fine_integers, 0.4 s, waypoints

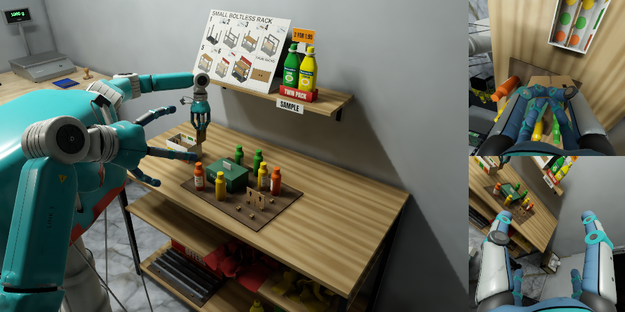R 373 -32 560, 31 83 -46, 94 -33 4, 126, tips 0 -73 123, 72 0 123, 0 72 123, -72 0 123. L 139 715 195, -1 -15 -99, -60 79 -11, 1, tips 0 7 121, 7 0 121, 0 -8 121, -7 0 122. Base. Camera 675 -564 905, -25 81 -52, 96 28 -1
37253,-3245,55973,-18413,-13451,-11655,12610,0,-7256,12321,7237,0,12328,0,7238,12328,-7239,0,12327,13886,71525,19519,9703,-29229,2123,138,0,681,12137,701,0,12144,0,-797,12097,-742,0,12166,0,0,0

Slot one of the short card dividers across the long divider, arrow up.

37261,-3256,55972,-18418,-13449,-11658,12610,0,-7253,12323,7235,0,12329,0,7235,12329,-7235,0,12329,540,78606,17701,6132,-29909,2213,0,0,-1007,10946,-1700,100,10344,0,1489,10479,1737,0,10272,9,1,-3
